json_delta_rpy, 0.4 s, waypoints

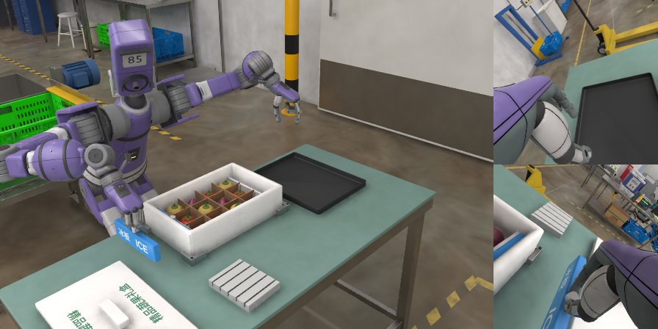R 513 -283 123, 0 0 -100, 100 0 0, 4, tips 15 30 124, 16 55 125, 7 44 67, -10 41 58. L 478 389 233, 0 0 -100, -87 -49 0, 31, tips 15 -15 124, 15 -79 125, 6 -43 74, -10 -40 66. Base. Camera 1586 -832 905, -66 60 -46, 69 72 -4

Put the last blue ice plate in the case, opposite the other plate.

{"right": {"position": {"x": -1.2, "y": 57.0, "z": 68.5}, "rotation": {"roll": -0.1, "pitch": 0.1, "yaw": 0.1}, "grip": 0.00, "thumb": {"thumb_x": 1.1, "thumb_y": 14.7, "thumb_z": -5.0}, "index": {"index_x": 2.1, "index_y": -13.6, "index_z": -5.7}, "middle": {"middle_x": 0.0, "middle_y": 0.0, "middle_z": -3.0}, "ring": {"ring_x": 0.0, "ring_y": 1.0, "ring_z": -2.0}}, "left": {"position": {"x": -0.4, "y": 0.4, "z": 0.0}, "thumb": {"thumb_x": 0.1, "thumb_y": -0.6, "thumb_z": 0.2}, "index": {"index_x": 0.0, "index_y": 0.1, "index_z": 0.0}, "middle": {"middle_x": 0.0, "middle_y": 0.0, "middle_z": 0.1}, "ring": {"ring_x": 0.0, "ring_y": 0.0, "ring_z": 0.1}}, "base": {"forward": 0.2, "left": -0.2, "turn_left": 0.0}}
